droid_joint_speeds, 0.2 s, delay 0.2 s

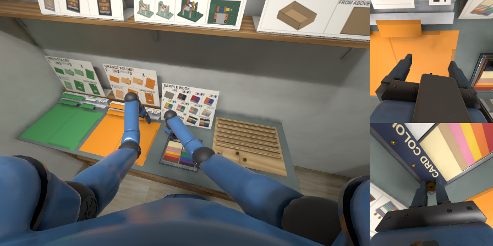R joints -35 39 49 0 -88 -18, 548 113 49, 0 0 -100, -80 60 0, 24. L joints 13 34 68 2 -98 -34, 635 339 112, 8 -1 -100, -36 -93 -2, 94. Torso joints 756. Base. Camera 103 4 833, 58 3 -81, 6 -100 0

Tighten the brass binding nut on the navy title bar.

[-0.01, 0.02, -0.05, -0.03, 0.00, 2.13, 0.87, 0.00, 0.00, 0.00, 0.00, 0.00, 0.00, 0.00, 0.000, 0.000, 0.000, 0.00]
